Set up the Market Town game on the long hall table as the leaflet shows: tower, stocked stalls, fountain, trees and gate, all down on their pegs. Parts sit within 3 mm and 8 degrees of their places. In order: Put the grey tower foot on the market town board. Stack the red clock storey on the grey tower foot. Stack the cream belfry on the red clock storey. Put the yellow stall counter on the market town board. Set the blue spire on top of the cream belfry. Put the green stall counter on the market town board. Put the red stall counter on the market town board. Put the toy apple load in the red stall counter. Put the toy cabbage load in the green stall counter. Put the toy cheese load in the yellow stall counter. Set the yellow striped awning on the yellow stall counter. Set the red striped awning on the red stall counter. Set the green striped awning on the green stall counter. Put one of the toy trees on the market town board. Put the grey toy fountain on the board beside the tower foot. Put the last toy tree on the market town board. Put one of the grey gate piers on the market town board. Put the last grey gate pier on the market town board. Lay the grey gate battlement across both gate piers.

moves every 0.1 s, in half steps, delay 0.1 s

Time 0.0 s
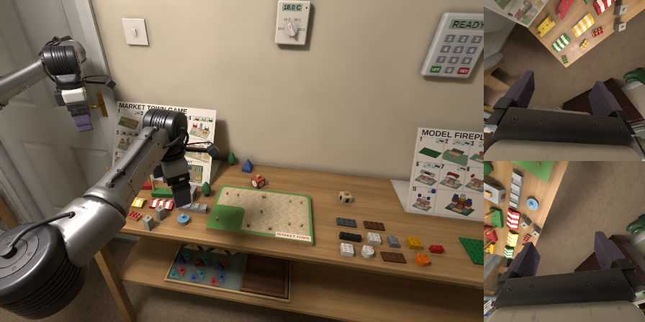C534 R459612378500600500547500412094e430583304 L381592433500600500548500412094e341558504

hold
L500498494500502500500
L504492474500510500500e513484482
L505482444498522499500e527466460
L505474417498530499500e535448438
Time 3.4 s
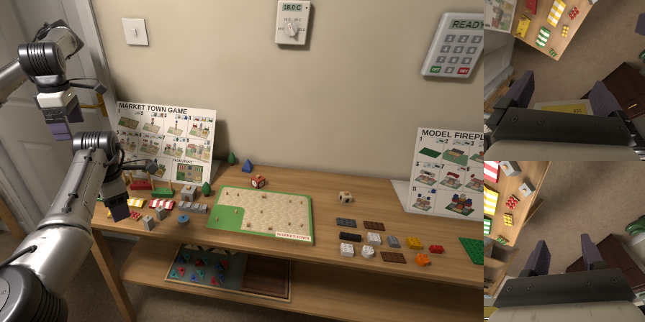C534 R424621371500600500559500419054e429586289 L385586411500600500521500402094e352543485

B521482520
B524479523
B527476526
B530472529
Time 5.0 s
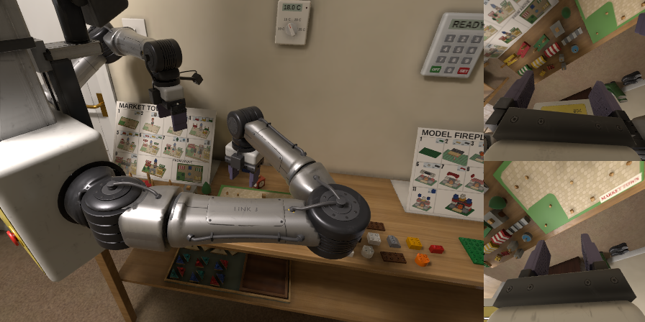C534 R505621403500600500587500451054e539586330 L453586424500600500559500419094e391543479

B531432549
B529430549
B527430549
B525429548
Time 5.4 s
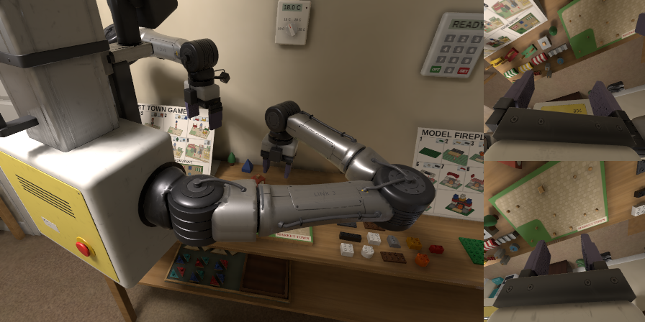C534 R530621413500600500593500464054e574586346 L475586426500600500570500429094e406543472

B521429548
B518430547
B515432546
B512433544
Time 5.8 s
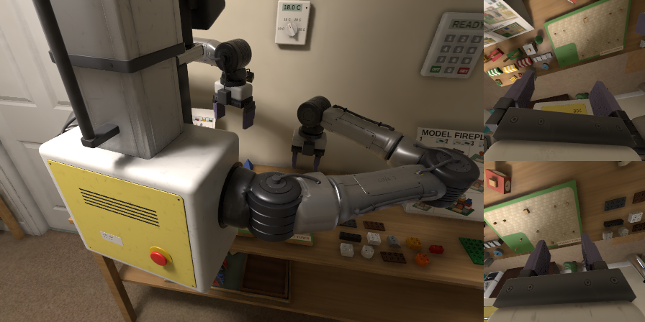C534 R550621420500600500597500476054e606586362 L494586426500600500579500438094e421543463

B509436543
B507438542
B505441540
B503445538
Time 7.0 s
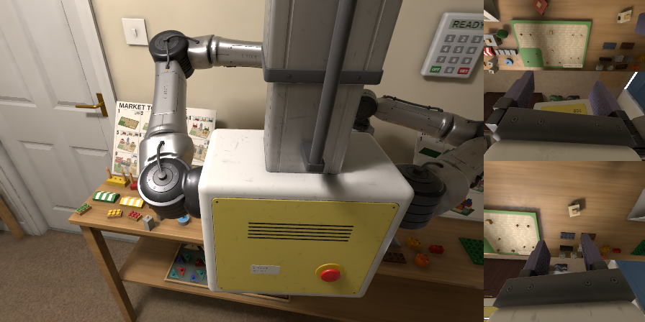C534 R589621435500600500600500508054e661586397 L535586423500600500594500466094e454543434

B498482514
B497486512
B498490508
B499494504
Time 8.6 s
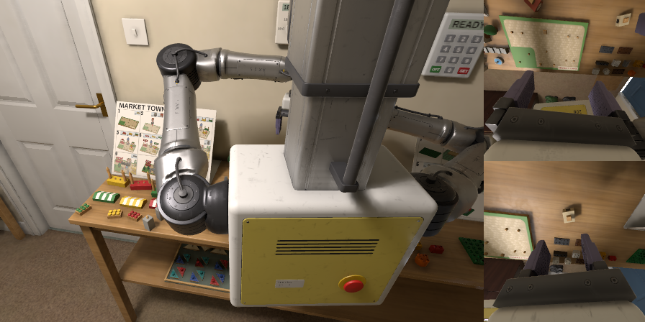C534 R594630436500600500599500513054e668593402 L540595422500600500596500471094e459550429

R500544500e500542500 L500542500e500544500
R500538500e500540500 L500536500e498540499
R500522500e500530500 L500522500e500530497
R500506500
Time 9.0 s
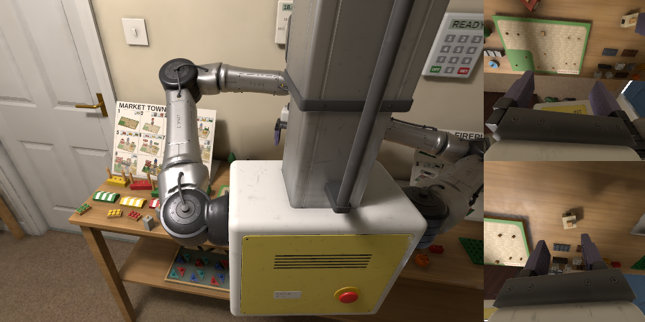C534 R594638436500600500599500513054e668602402 L540603421500600500596500471094e459559429

hold
hold
hold
hold
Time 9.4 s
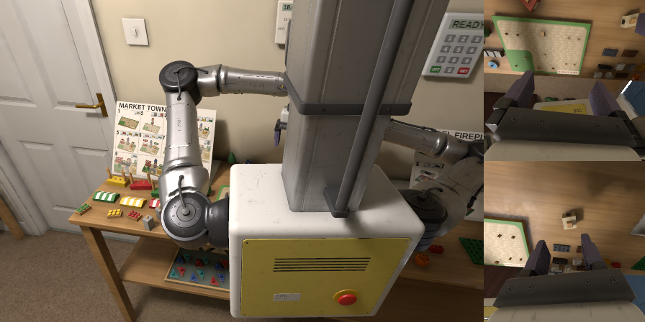C534 R594638436500600500599500513054e668604402 L540603422500600500596500471094e459560429

R504508498 L485500503500500500472
R507518495 L466502506500498500500
R509536492 L438510511500490500500
R512552492500502500500 L415522514500480500500e414516484
R511560493 L398532518500464500500e397518473
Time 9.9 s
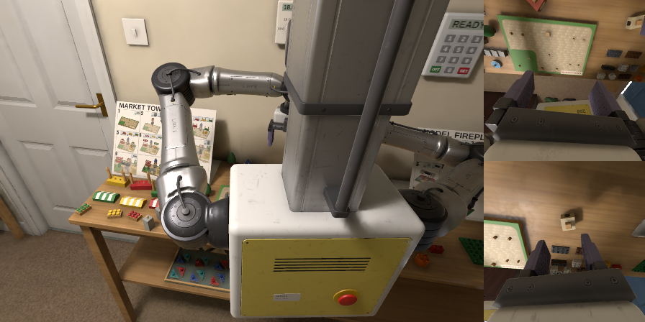C534 R595642435500600500599500513054e669605401 L533604423500600500597500474094e451562428

R507560495500502500500 L392538519500448500500e394522465
R504548498 L392540519499438502500e396526459
R504532498 L394542520499434502500e400528454
R501516498 L397544520500432500500e407532449
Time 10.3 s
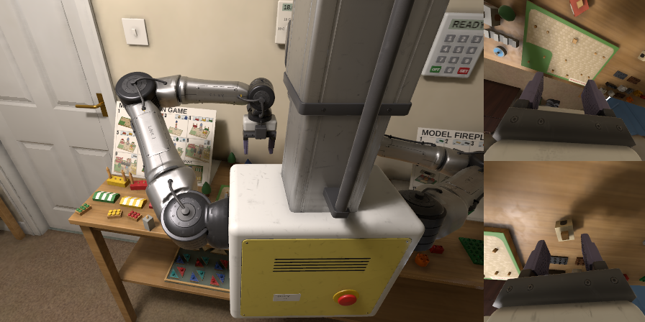C534 R597654434500600500599500512054e670610398 L510612426500600500600500509066e429567421

L398546518500432500500e410536445
L398550518500432500500e416540442
L399552517499432502500e423540440
L402554516499432502500
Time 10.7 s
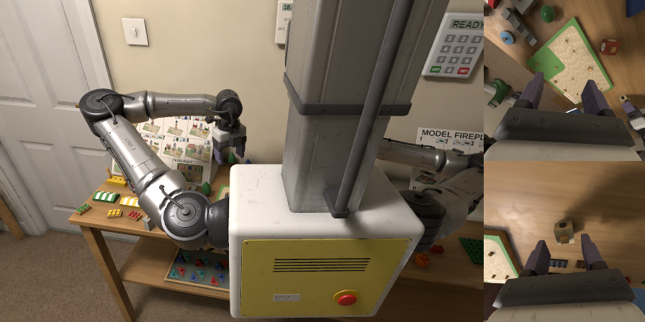C534 R597656434500600500599500511054e671611398 L488622430501600500582500557066e409575409

L404558518502434501500
L406564518502438501500
L410570516502442501500
L420576514500456500500
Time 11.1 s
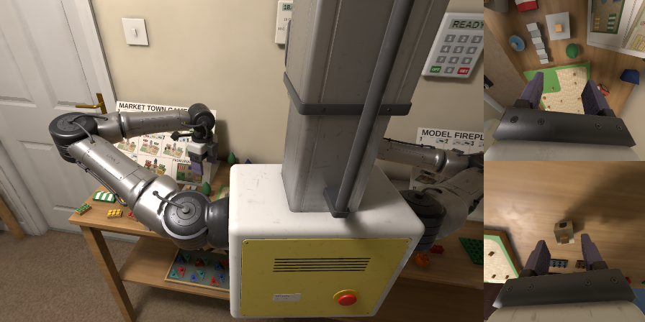C534 R597656434500600500599500511054e671611398 L467635434501600500545500589066e395585395

L436578511500472500500e474538462
L461564509502486501500e489524482
L482546506502494501500e494512492
L493524502e500510500
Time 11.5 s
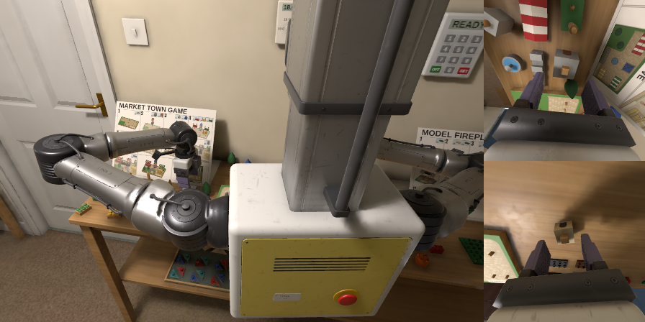C534 R597656434500600500599500511054e671611398 L453650436500600500523500597066e389594387

R500500500 Le502506501
L500500500
hold
L501502498
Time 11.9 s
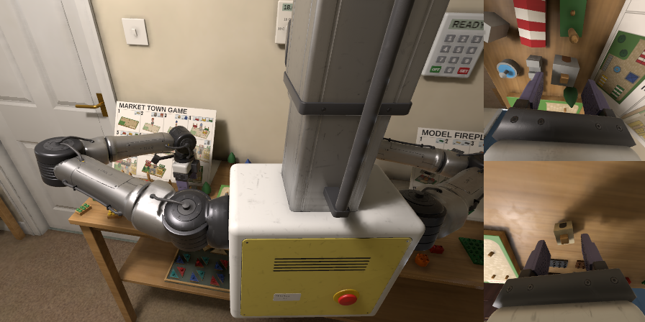C534 R597656434500600500599500511054e671611398 L452653437500600500522500598066e388595387

L501512498
L500522497
L498532499
L500536500500500500490
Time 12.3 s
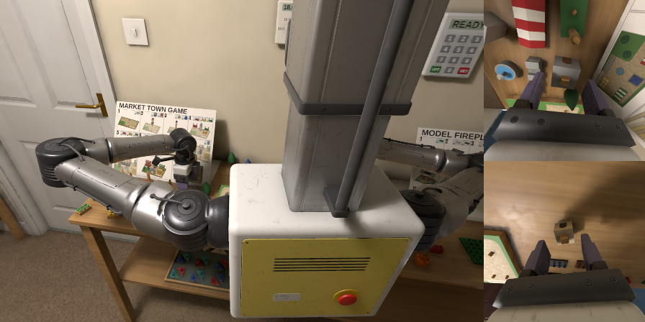C534 R597656434500600500599500511054e671611398 L452656436500600500522500598066e388596387

L500532500
L500522500500500500472
L500514500
hold
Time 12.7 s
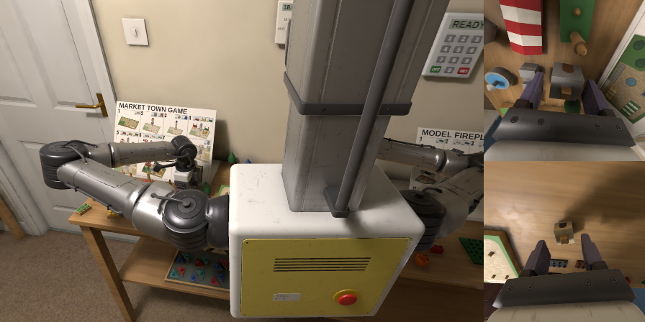C534 R597656434500600500599500511054e671611398 L452663436500600500522500598066e389598388

hold
L500500500
hold
hold
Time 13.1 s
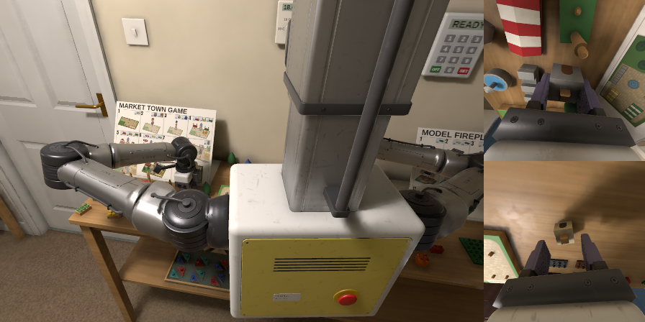C534 R597656434500600500599500511054e671611398 L452663436500600500522500598045e389599388

hold
L500500500500500500490
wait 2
L500482500
L504460498
L519434487500498500500e503472500
L539418473e508462506
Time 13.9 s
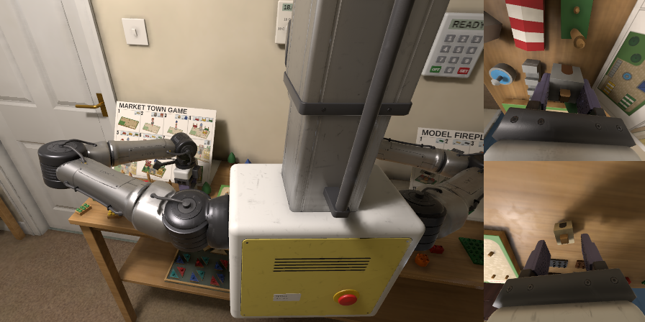C534 R597656434500600500599500511054e671611398 L453658436500600500522500598045e389598388

L566426459e518460526
L588446449e537460550
L607466452500498500500e553458574
L617484461498496499500e576458593
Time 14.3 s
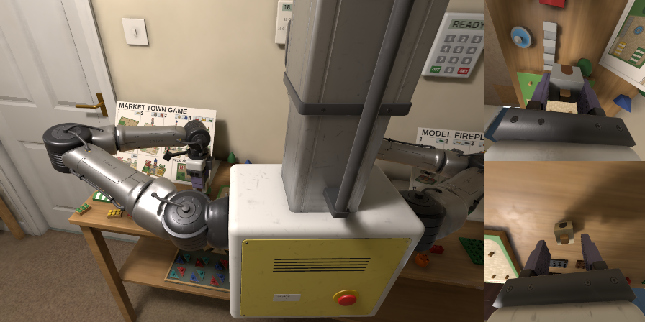C534 R597656434500600500599500511054e671611398 L469643427500600500521500598045e393589393

L624500474
L626512491498498499500
L627522508
L622528523501496498500e624500589
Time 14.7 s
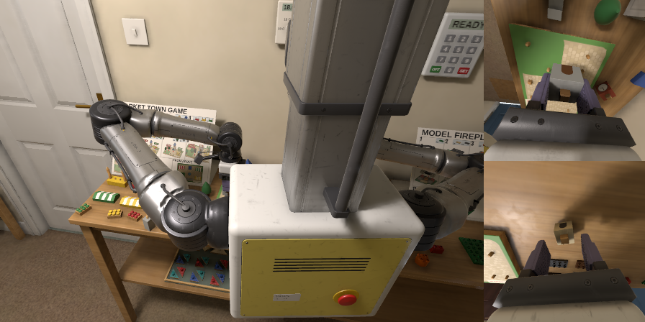C534 R597656434500600500599500511054e671611398 L495644423499600500519501598045e412582414

L614532536e617508573
L601534541e604514557
L577532536
L548526527
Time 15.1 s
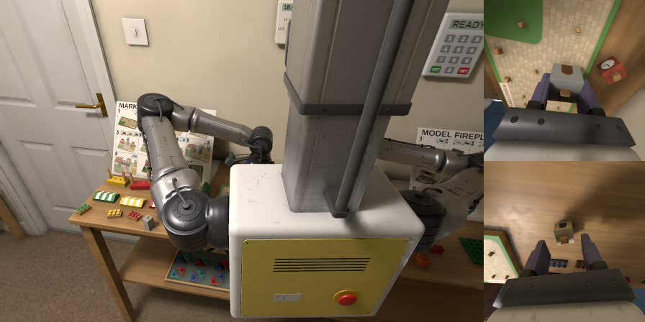C534 R597656434500600500599500511054e671611398 L517650430499600500517500599045e436583431

L522516514
hold
hold
hold
L500506500
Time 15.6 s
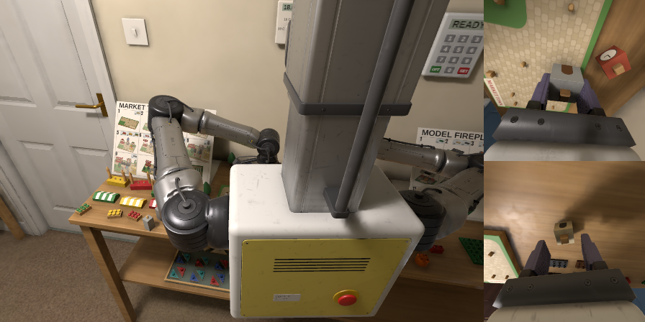C534 R597656434500600500599500511054e671611398 L522653432500600500517500599045e443586434

L500512500
L500518500
L500520500
L500518500
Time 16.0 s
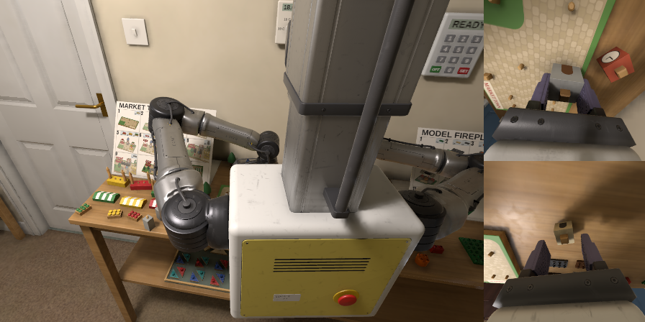C534 R597656434500600500599500511054e671611398 L522656432500600500517500599045e443587434

L500512500
L500508500
hold
hold
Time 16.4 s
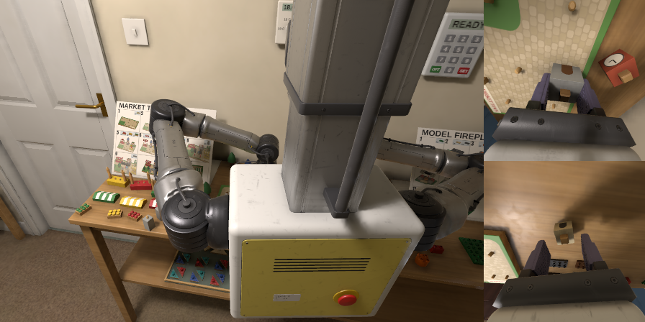C534 R597656434500600500599500511054e671611398 L521658433500600500517500599045e443589435

L500504500500500500512
hold
hold
hold
L500496500
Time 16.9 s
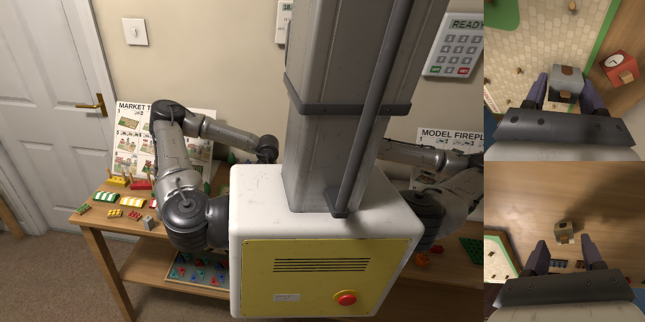C534 R597656434500600500599500511054e671611398 L521659432500600500517500599057e443590435

L500482500
L500468503500500500503
L497454513500508500500
L495450527500520500500
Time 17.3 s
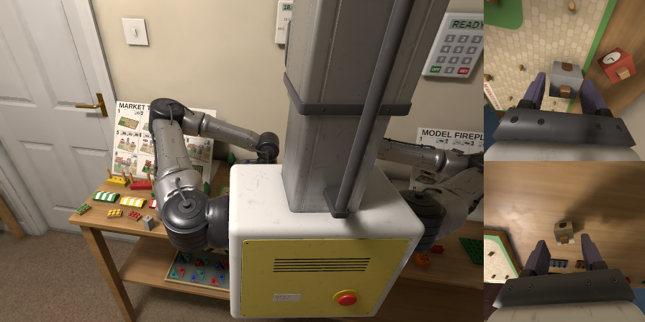C534 R597656434500600500599500511054e671611398 L522655433500600500517500599060e443588434

L491466550500542500500
L489490569499562502500
L488508576500572500500e496516502
L487520573500570500500
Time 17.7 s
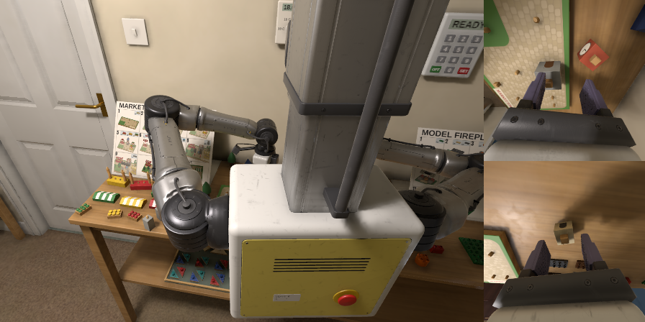C534 R597656434500600500599500511054e671611398 L520648443500600500545500589060e440586433

L489528559500550500500
L493530542500528500500
L497520521
L499506507503504500500
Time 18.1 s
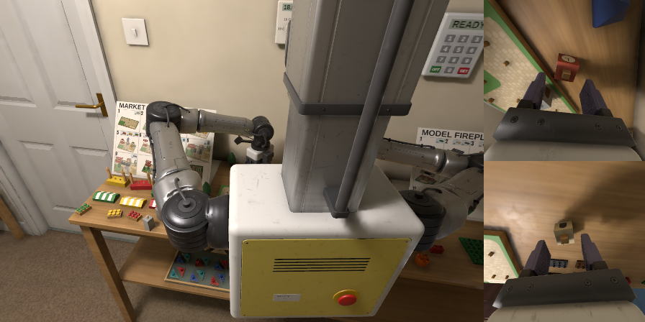C534 R597656434500600500599500511054e671611398 L517653455500600499575501566060e440591434

hold
L498500499500500500500
R500502500 L498502499
R502514501 L500512497
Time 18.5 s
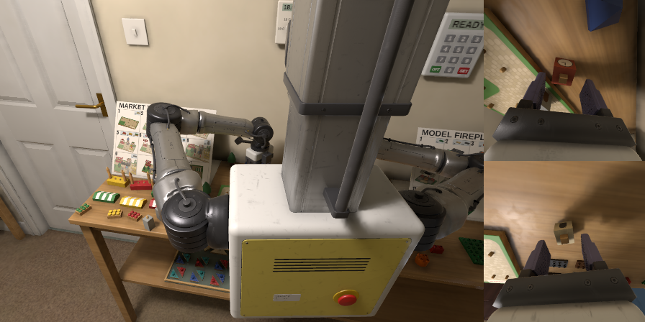C534 R597656434500600500599500511054e671611398 L517654456500600500576500565060e440591434

R500526503 L500522497500502500500
R499538502 L500532497
R500542500500500500490 L500536497500500500490
R501536498 L500532500
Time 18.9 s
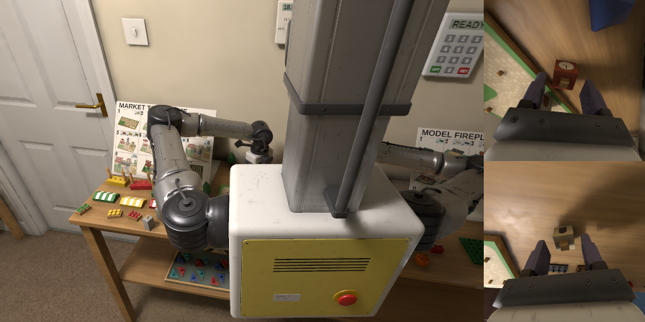C534 R597661435500600500599500511054e670613398 L517659456500600500576500564060e440594435

R500526500500500500471 L500524500500500500472
R500516500 L500514500
R500508500 L500506500
hold
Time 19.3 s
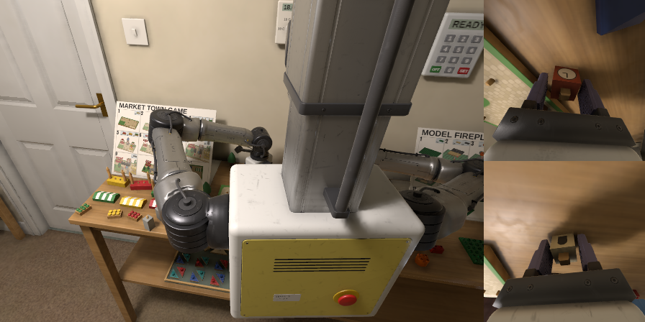C534 R597667435500600499599500511040e670616398 L517664456500600500576500565049e441597435

hold
hold
L500500500500500500491
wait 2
L500484500
L500464497500496500500
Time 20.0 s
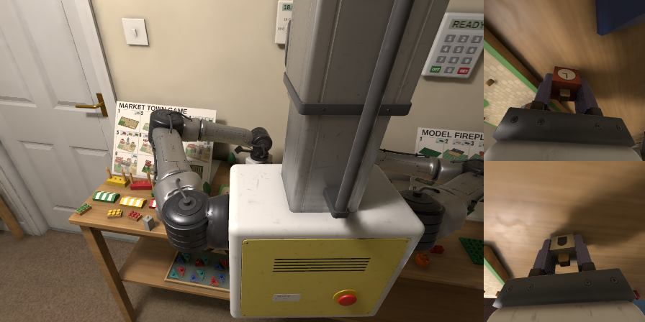C534 R597668435500600500599500511034e670616398 L517664456500600500576500565039e441597435

L502440488500478500500
L505426475500460500500e495446490
L508426457500444500500
L511438441500436500500
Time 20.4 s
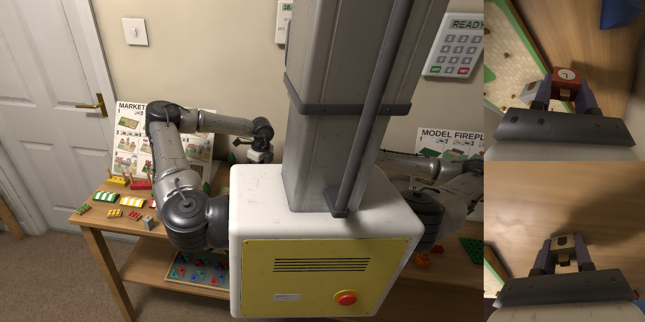C534 R597668435500600500599500511034e670616398 L518653453500600500565500576039e440590434

L513456427500436500500
L514472422500444500500
L510492435497462500500
L508506457497482500500
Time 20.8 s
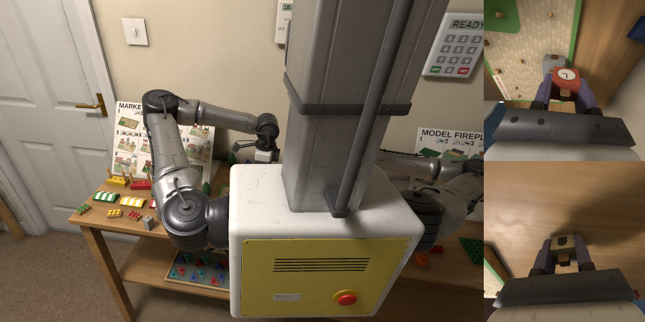C534 R597668435500600500599500511034e670616398 L521642437500600501522499598039e440581432

L505508478
L501504493500498500500
L500500500
L500500500
